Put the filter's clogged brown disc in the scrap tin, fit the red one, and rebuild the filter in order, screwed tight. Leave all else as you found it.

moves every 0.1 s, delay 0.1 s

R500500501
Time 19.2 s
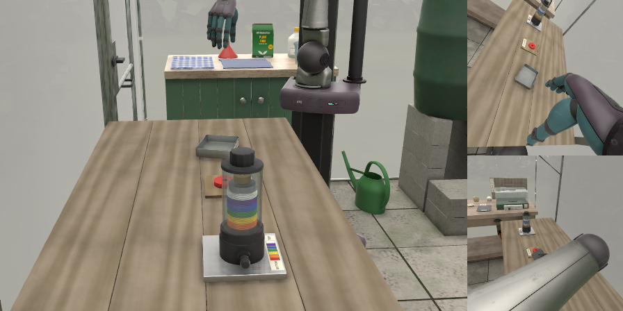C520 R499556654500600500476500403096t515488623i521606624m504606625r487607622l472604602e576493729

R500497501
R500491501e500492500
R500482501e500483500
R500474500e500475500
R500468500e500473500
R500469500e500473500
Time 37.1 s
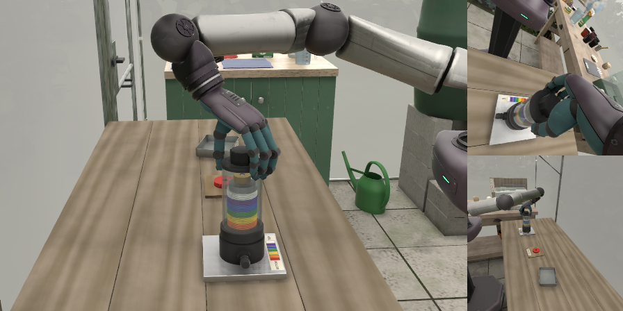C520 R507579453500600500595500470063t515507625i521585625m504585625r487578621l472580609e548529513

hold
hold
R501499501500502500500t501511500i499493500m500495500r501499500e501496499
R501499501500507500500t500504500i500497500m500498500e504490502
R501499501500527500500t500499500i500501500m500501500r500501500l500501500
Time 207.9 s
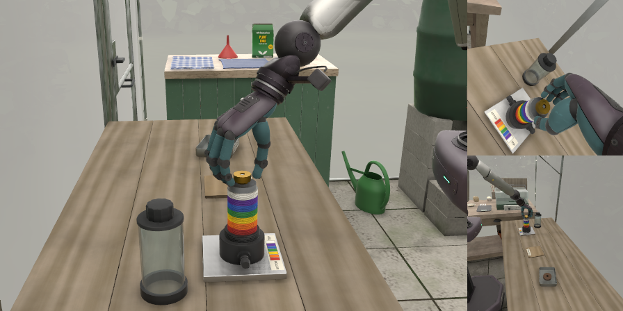C520 R507583452501600501420501440039t515520624i521574625m504574625r488574622l472575610e591477499

R501499501499440500500
R500498502499431500500
R501498503499427500500
R501499503499426500500
R501501503500425500500
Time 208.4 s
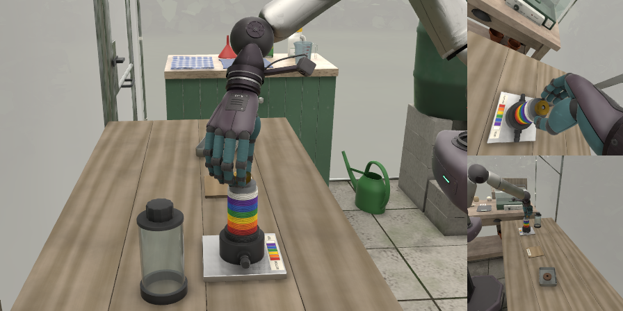C520 R507582452500600500493500400039t515520624i521574625m504574625r488574622l472575610e573496521

R501501502500425500500
R501502502501425500500t500505500i500496500m500495500r500494499l500497499
R501502501501425499500
R501501501502430499500t500505500m500495500r500494500l500496500
R502501500502449499500t500504500i500496500m500495500r500495500l500495500
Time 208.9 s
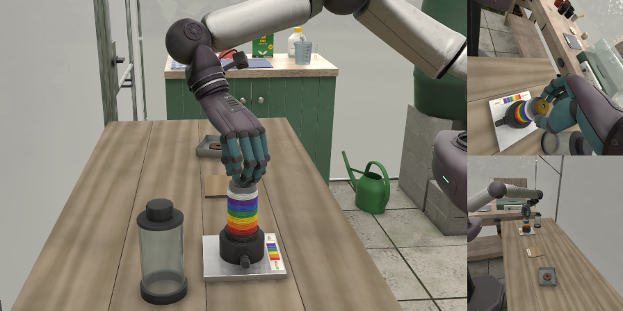C520 R507582453499600498591500458030t515524624i521570625m504569625r488568621l472572609e553515509

R502500501502470500500t500504500m500495500r500495500l500495500
Rt500504500i500496500m500495500r500495500l500495500
Rt500499500i500496500m500499500r500495500l500495500
R501500501501500500500r500495500l500495500
R501500501501507500500t500506499i500499500m500498499r500498500
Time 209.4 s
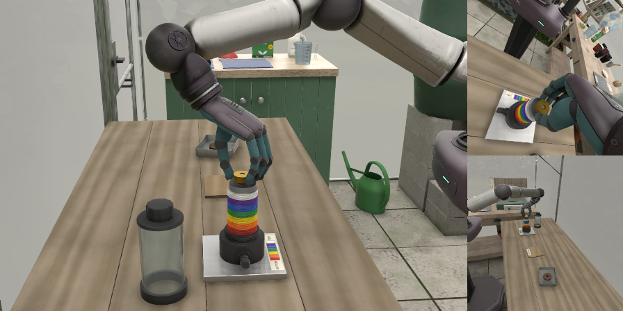C520 R507582453500600499598500483025t515525625i521566625m504565626r488561622l472565609e551517503

R501500501501528500500t501514497i500496499m500495499
R502500501500550500500t501516496i499494498m500495498
R502500501500566500500m500494498
R502500500500572500500t502515496i499492498
R502499499500573500500t502517495m501493497
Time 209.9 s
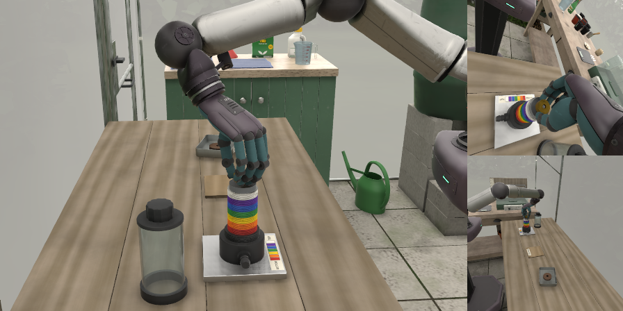C520 R507582453500600501574501432022t515528624i521566625m504565626r488560622l472562609e559509515

R501499499499574500500t502519494i500490497m501492497
R501499499499573501500
R501500499499573501500t502517495i499492498m500493498
R501500499500573501500t501515496i499494498m500494498
R500500500500570501500t502517495i499493498m500493498
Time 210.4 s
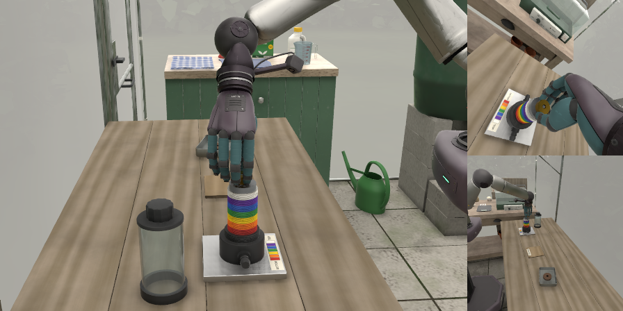C520 R508582452501600501474501403021t515528624i521565625m504564625r488560622l472562609e581488517

R500500500500559501500t502519494i500492497
R500500501500547501500
R500500501500538501500
R500499501500534501500m501492497e519487448
R500499500500524501500
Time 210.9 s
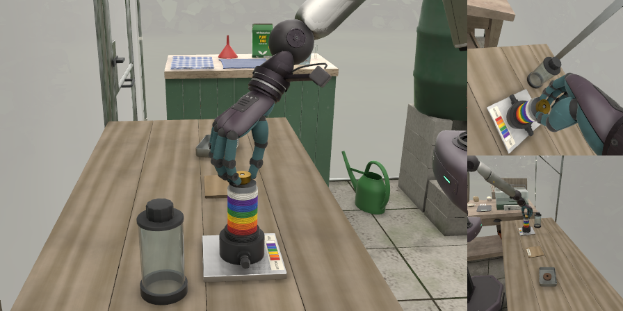C520 R508583452501600500413501450021t515529624i522565624m504565626r488560622l472562609e594475493

R500499500500513501500
Rt501514497i499494499m500493498
R500499501t501514496i499493499
Rt502517495i499492498m500493497
R500500501501501500500t502519494i499491498m500492497
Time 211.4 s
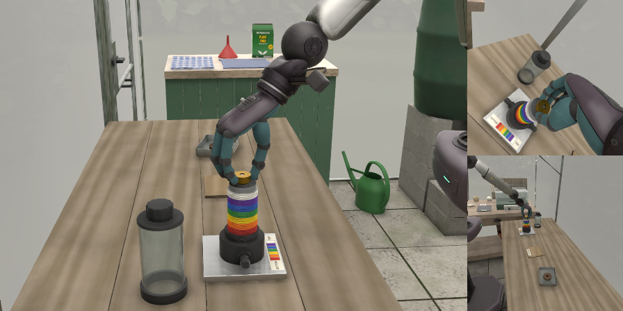C520 R507582452500600500406500465021t515528624i521565625m504565626r488560622l472562609e596474487

R500500501501508500500e503499486
R500500501500518500500
R500500501500526500500e511499460
R500500501500530500500
R500500501501532500500e510503460
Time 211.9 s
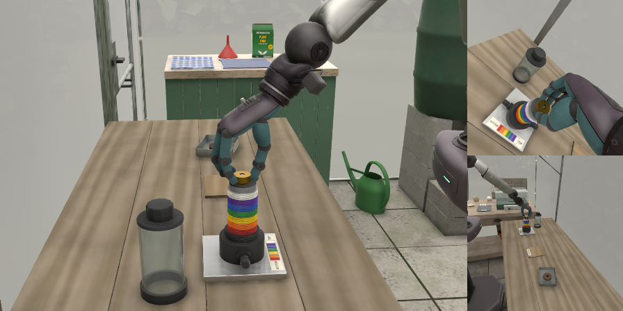C520 R507582452501600500401501490021t515528624i521565625m503564625r488560622l472562609e599474476

R500500502501537500500
R500500502501544500500
R500499502501551500500
R500500502501559500500
R500500503501567500500
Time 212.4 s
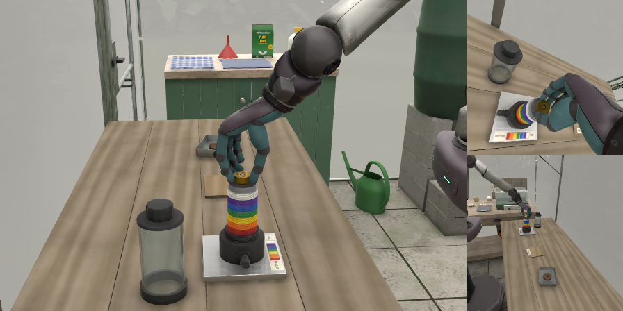C520 R507582452501600499415501553021t515528624i521565625m503564625r488560622l472562609e601478458

R500499503501572500500
R500500503501574500500
R501500502501574500500
R501500502501570499500
R502500502500558499500
